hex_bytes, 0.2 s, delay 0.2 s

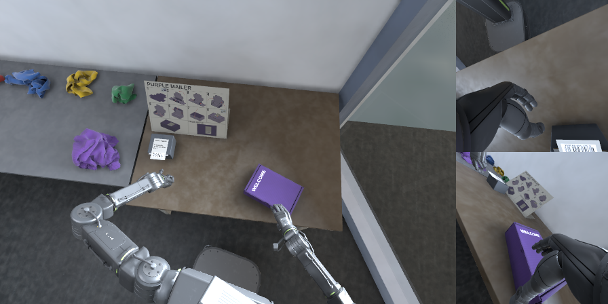R 211 1254 152, -6 98 20, -28 -21 94, 81, tips 13 -11 103, 18 88 105, 3 90 105, -10 90 102, -24 87 86. L -321 1278 366, -14 58 80, -39 -77 50, 29, tips 13 -18 105, 20 -60 106, 5 -60 105, -8 -34 55, -18 -33 50. Base. Camera 1374, -1 94 35, 100 1 0

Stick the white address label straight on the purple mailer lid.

800800800800800800000800800800800800800800800800800800800800800800885827864718712929A26800800800800800800800800800800800800800800800800800800
